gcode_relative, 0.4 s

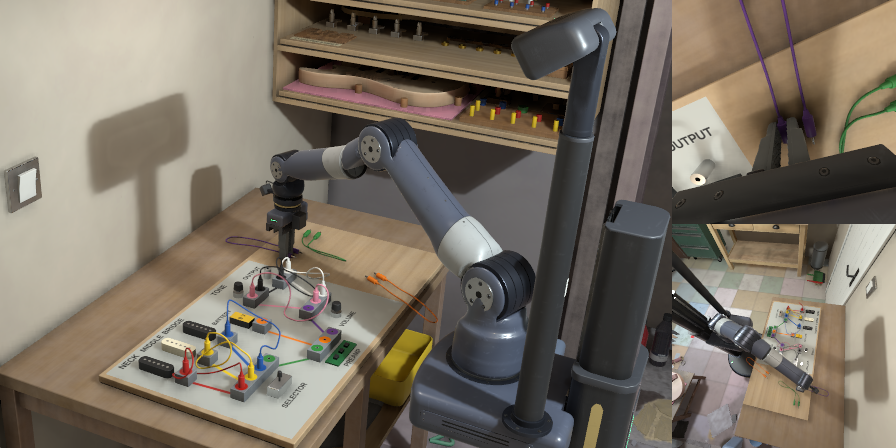R 635 -226 30, 0 0 -100, -9 -100 0, 11. Base. Camera -272 1505 1035, 37 -82 -43, -90 -43 5

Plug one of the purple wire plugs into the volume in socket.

G91 G1 X-0.2 Y0.7 Z26.9 A0.0 B0.0 C0.0 S0.0
